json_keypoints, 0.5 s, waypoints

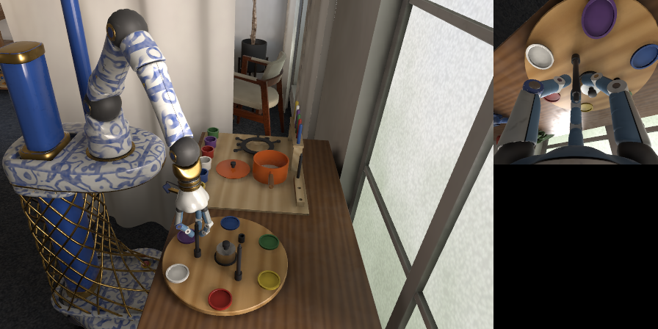R 405 -291 122, 11 -5 -99, 86 51 7, 18, tips 0 -17 146, 16 10 146, -13 8 146. Base. Camera 555 -1045 840, -2 84 -54, 100 6 5
{"arm": {"points": [392.3, -285.4, 241.5, 389.1, -301.1, 121.1, 421.5, -281.6, 123.6], "thumb": [0.0, -16.7, 145.9], "index": [16.1, 9.9, 146.4], "middle": [-13.0, 7.9, 145.5]}, "base": [0.0, 0.0, 0.000]}

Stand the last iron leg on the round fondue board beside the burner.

{"arm": {"points": [410.7, -257.4, 310.0, 404.6, -274.6, 189.1, 444.0, -250.5, 192.6], "thumb": [0.0, -21.5, 147.0], "index": [18.9, 11.3, 146.5], "middle": [-18.7, 10.6, 146.9]}}
